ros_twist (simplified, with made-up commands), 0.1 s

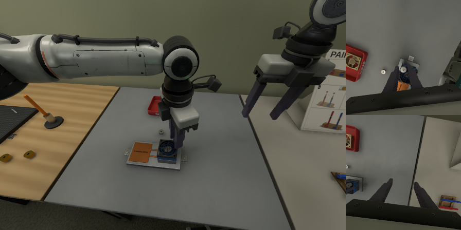R 409 -291 148, 0 0 -100, -18 -98 0, 74. L 383 -34 74, 0 0 -100, -95 -31 0, 29. Base. Head -4 46. Camera 150 -6 429, 69 -5 -72, -7 -100 0

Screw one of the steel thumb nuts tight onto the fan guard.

right_twist: {linear: {x: 0.000, y: 0.000, z: 0.000}, angular: {x: 0.00, y: 0.00, z: 0.00}}
right_gripper: {position: 0.074}
left_twist: {linear: {x: 0.003, y: 0.001, z: 0.001}, angular: {x: 0.00, y: -0.01, z: 1.97}}
left_gripper: {position: 0.029}
cmd_vel: {linear: {x: 0.000, y: 0.000}, angular: {z: 0.00}}
head: {pan: 0.00, tilt: 0.00}
